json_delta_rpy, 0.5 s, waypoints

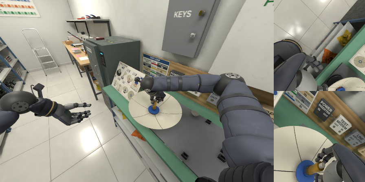R 524 -274 1035, 0 0 -100, 39 -92 0, 26, tips 8 26 124, 23 68 126, 1 67 125, -10 43 56, -22 41 51. L 506 121 1112, 24 -92 -31, -6 -33 94, 41, tips 15 -19 125, 23 -75 126, 7 -75 125, -10 -40 66, -21 -39 60. Base. Camera 133 -26 1470, 76 -24 -61, -30 -95 0

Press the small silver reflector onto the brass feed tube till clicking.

{"right": {"position": {"x": 0.3, "y": 0.0, "z": 11.8}, "grip": 0.39, "thumb": {"thumb_x": 6.2, "thumb_y": -5.5, "thumb_z": 1.0}, "index": {"index_x": 0.2, "index_y": 4.2, "index_z": -0.3}, "middle": {"middle_x": 4.0, "middle_y": 6.0, "middle_z": 0.0}, "ring": {"ring_x": 0.1, "ring_y": -1.7, "ring_z": 7.8}, "little": {"little_x": 0.4, "little_y": -1.5, "little_z": 5.5}}, "left": {"position": {"x": 0.0, "y": -0.2, "z": 0.1}, "rotation": {"roll": 0.1, "pitch": 0.1, "yaw": 0.0}, "thumb": {"thumb_x": 0.1, "thumb_y": 0.2, "thumb_z": 0.0}, "ring": {"ring_x": 0.0, "ring_y": -0.1, "ring_z": -0.2}, "little": {"little_x": 0.7, "little_y": 0.0, "little_z": -0.6}}}
